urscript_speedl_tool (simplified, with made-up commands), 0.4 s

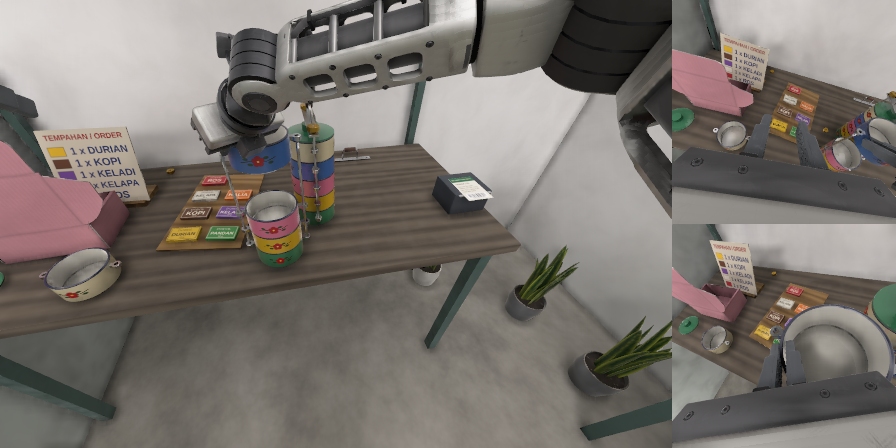R -187 195 416, -53 64 56, 73 -1 69, 7. L -389 97 308, -21 57 79, 97 0 26, 34. Base. Head -5 42. Camera 502, 0 67 74, 100 0 0

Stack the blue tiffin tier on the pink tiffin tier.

right: speedl(in_tool([-0.017, 0.000, 0.016, 0.00, 0.00, 0.00]), a=5)
right: rq_move(255)
left: speedl(in_tool([0.000, 0.000, 0.000, 0.00, 0.00, 0.00]), a=5)
left: rq_move(175)
set_base([0.000, 0.000, 0.000])
set_head([0.00, 0.00])
